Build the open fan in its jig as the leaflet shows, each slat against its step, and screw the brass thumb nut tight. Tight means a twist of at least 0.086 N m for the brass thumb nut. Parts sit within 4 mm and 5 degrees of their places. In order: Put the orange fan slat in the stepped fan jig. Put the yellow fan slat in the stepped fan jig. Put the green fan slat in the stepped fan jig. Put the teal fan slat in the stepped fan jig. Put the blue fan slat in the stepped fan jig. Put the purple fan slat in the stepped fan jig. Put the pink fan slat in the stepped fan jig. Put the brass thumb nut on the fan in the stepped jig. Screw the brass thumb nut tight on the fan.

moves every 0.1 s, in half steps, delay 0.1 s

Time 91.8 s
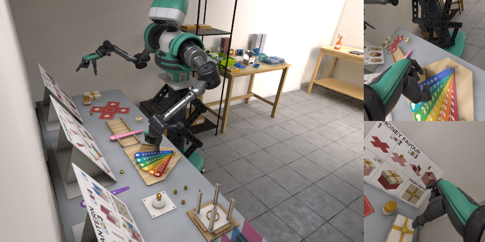C530 R352636638472595489416470455072t515488623i515606624m506544575r490540567l479539559e428637718 L478675490499600497526498404019t516477606i517429608m507457574r490460566l478461559e537590516

L425440537484474514500
L409442543482468520500
L402444545486466521500
L399444546492464521500
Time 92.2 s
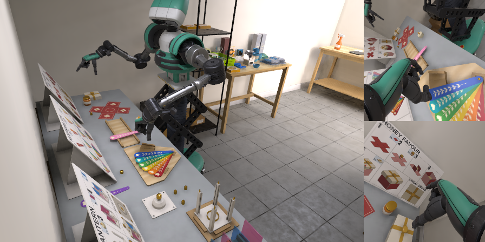C530 R352636638472595489416470455072t515488623i515606624m506544575r490540567l479539559e428637718 L461662498490598484545491411019t516477606i517429608m507457574r490460566l478461559e543585518

L400444544501462519500
L400446544508462517500
L398446544512464518500
L399444542512466518500
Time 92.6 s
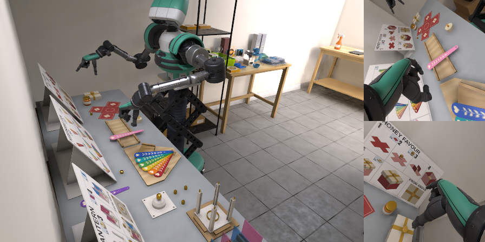C530 R352636638472595489416470455072t515488623i515606624m506544575r490540567l479539559e428637718 L439651508483597482568498427019t516477606i517429608m507457574r490460566l478461559e540586516

L402446543510470515500
L409450541506474514500
L433464531503482511500
L457476519500490506500
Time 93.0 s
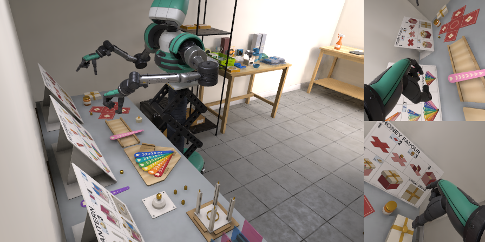C530 R352636638472595489416470455072t515488623i515606624m506544575r490540567l479539559e428637718 L420640516476596484582510443019t516477606i517429608m507457574r490460566l478461559e531589514

L479488509
L493496504499498502500
hold
hold
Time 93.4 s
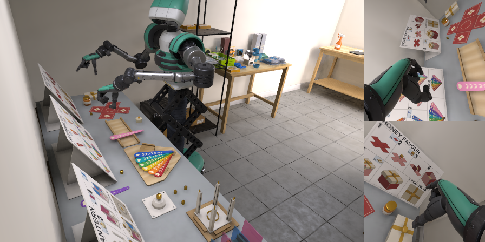C530 R352636638472595489416470455072t515488623i515606624m506544575r490540567l479539559e428637718 L415638518475595483583512446019t516477606i517429608m507457574r490460566l478461559e529590514

hold
B501503502
B502509505
L501500496 B503517508
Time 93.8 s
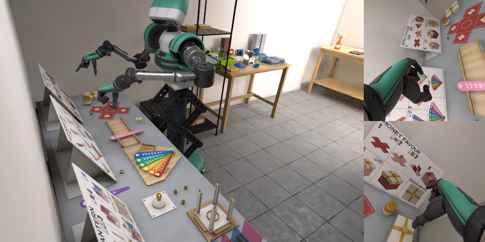C530 R352636637472595488416470455072t515488623i515606624m506544575r490540567l479539559e427637716 L417638517475595482584512446019t516477606i517429608m507457574r490460566l478461559e531590512

B504524511
B505530514
B506536518
B507542521
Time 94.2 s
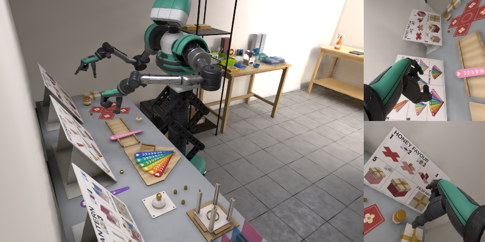C530 R357636618472595487418470451072t515488623i515606624m506544575r490540567l479539559e428637701 L426638501476595481586512450019t516477606i517429608m507457574r490460566l478461559e540590502

B507548523
B508553525
B509557528
B509561530
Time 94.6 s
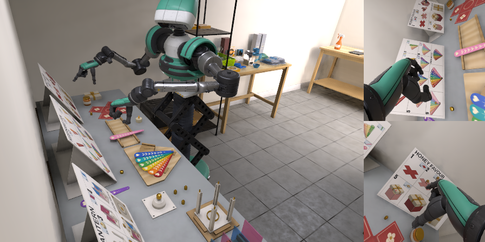C530 R366636587473595485422470445072t515488623i515606624m506544575r490540567l479539559e431637675 L444638475477595480589512456019t516477606i517429608m507457574r490460566l478461559e558590485

B509564531
B510566533
B511568534
B511570534
